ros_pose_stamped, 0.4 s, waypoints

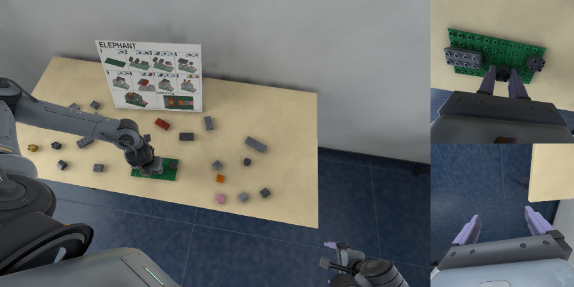R 329 -330 137, 0 0 -100, 84 54 0, 94. L 220 354 36, 0 0 -100, 50 -86 0, 30. Base. Camera 205 34 863, 29 22 -93, 60 -80 0
right_pose: {position: {x: 0.3294, y: -0.3300, z: 0.1371}, orientation: {x: -0.479, y: -0.878, z: -0.002, w: 0.000}}
right_gripper: {position: 0.0940}
left_pose: {position: {x: 0.2203, y: 0.3544, z: 0.0362}, orientation: {x: -0.965, y: -0.261, z: 0.001, w: 0.001}}
left_gripper: {position: 0.0304}
base: {forward: 0.0000, left: 0.0000, turn_left: 0.000}

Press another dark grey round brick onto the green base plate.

left_pose: {position: {x: 0.2197, y: 0.3538, z: 0.0312}, orientation: {x: -0.964, y: -0.265, z: 0.001, w: 0.001}}
left_gripper: {position: 0.0001}
base: {forward: -0.0001, left: -0.0001, turn_left: 0.000}
